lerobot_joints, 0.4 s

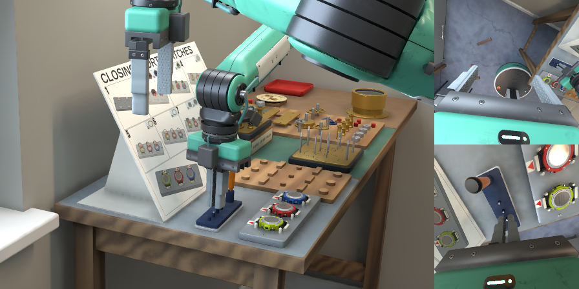R joints 100 24 -112 96 -83 71 2, 586 -76 44, 0 0 -100, -92 39 0, 6. L joints 117 37 -101 86 -69 97 -132, 629 217 309, 0 0 -100, 0 -100 0, 110. Torso joints 580. Base. Camera 373 1141 545, 17 -94 -30, -98 -19 4
{"right_j1.pos": 99.5, "right_j2.pos": 24.0, "right_j3.pos": -112.4, "right_j4.pos": 96.3, "right_j5.pos": -83.4, "right_j6.pos": 70.8, "right_j7.pos": 2.4, "right_grip.pos": 5, "left_j1.pos": 116.7, "left_j2.pos": 37.4, "left_j3.pos": -100.5, "left_j4.pos": 86.3, "left_j5.pos": -69.5, "left_j6.pos": 97.3, "left_j7.pos": -131.7, "left_grip.pos": 100, "t1.pos": 580.2, "forward.pos": 0.0, "left.pos": 0.0, "turn_left.pos": 0.0}

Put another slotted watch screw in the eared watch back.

{"right_j1.pos": 98.9, "right_j2.pos": 23.5, "right_j3.pos": -112.6, "right_j4.pos": 95.7, "right_j5.pos": -83.7, "right_j6.pos": 70.4, "right_j7.pos": 2.5, "right_grip.pos": 9, "left_j1.pos": 116.7, "left_j2.pos": 37.4, "left_j3.pos": -100.5, "left_j4.pos": 86.4, "left_j5.pos": -69.5, "left_j6.pos": 97.3, "left_j7.pos": -131.7, "left_grip.pos": 100, "t1.pos": 580.2, "forward.pos": 0.0, "left.pos": 0.0, "turn_left.pos": 0.0}
